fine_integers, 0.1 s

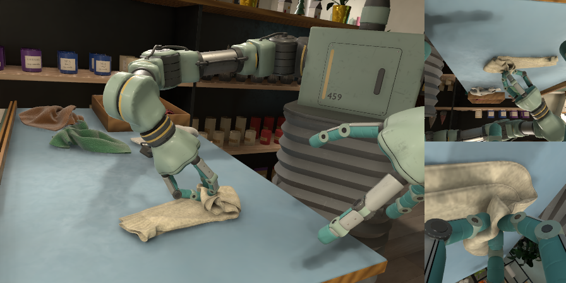R 469 -192 38, -50 40 -77, -59 49 64, 7, tips 0 -14 145, 9 6 144, -8 5 144. L 556 67 152, -30 -57 -77, 94 -6 -32, 142, tips 0 82 147, 71 -41 147, -71 -41 147. Base. Camera 996 91 320, -85 -45 -28, -50 86 10
46880,-19158,3794,11580,-24435,-8866,658,0,-1354,14513,877,577,14366,-816,547,14420,55618,6657,15196,19324,20121,-9715,14210,0,8181,14694,7066,-4091,14656,-7069,-4073,14676,0,0,0

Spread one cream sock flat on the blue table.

46788,-19362,3475,12072,-25145,-7623,0,0,-578,14147,160,97,13932,56,-24,13905,55580,6649,15220,19321,20112,-9718,14210,0,8181,14694,7065,-4091,14656,-7069,-4073,14676,-1,1,0
